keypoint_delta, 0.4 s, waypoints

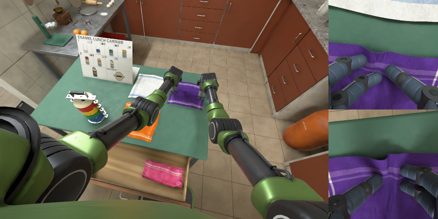R 261 790 620, 0 100 0, -21 0 -98, 21, tips 0 -9 146, 12 30 147, -12 29 147. L 76 790 664, 0 100 0, 21 0 98, 13, tips 0 11 146, 12 -29 147, -12 -8 147. Base. Camera 1628, 0 85 53, 100 0 0

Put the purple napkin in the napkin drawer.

R499504499499501488503500510t500508497i500496499m500495499 L499503499498501486503500511t500495499i500502500m500503500 B500500500
